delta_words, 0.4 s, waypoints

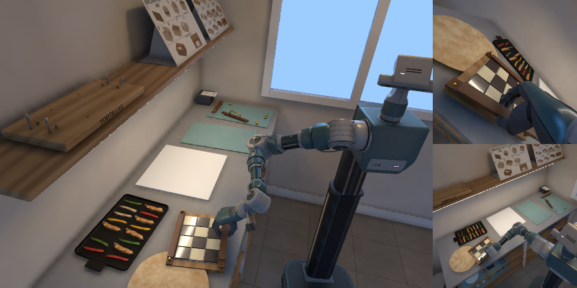R 64 942 832, -2 100 9, -99 -3 13, 18, tips 15 29 124, 24 62 126, 7 63 125, -10 42 56, -22 41 51. Base. Camera 1009, 2 53 84, 100 -3 0

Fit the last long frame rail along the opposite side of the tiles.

R down 3 near 1 close 15t503523492i498486495m498489495r500500500l501499501
